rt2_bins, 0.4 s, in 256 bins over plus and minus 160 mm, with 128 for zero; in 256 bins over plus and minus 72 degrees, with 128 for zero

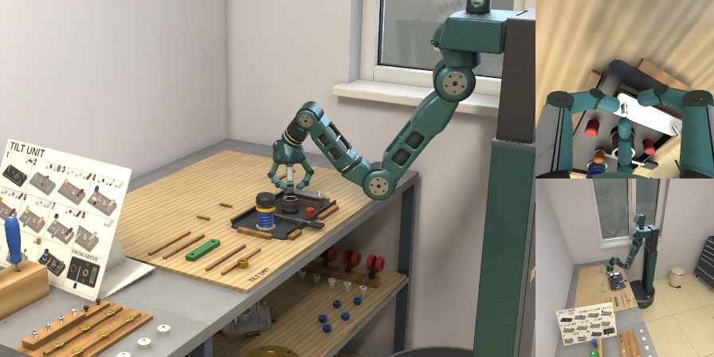R 487 139 821, -5 -3 -100, -100 0 5, 31, tips 0 -16 132, 23 13 137, -24 14 137. Base. Camera -613 2077 1629, 49 -81 -33, -85 -52 0

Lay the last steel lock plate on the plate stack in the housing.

0 128 128 124 128 128 128 227 128 128 128 128 129 128 128 128 128 128 128 128
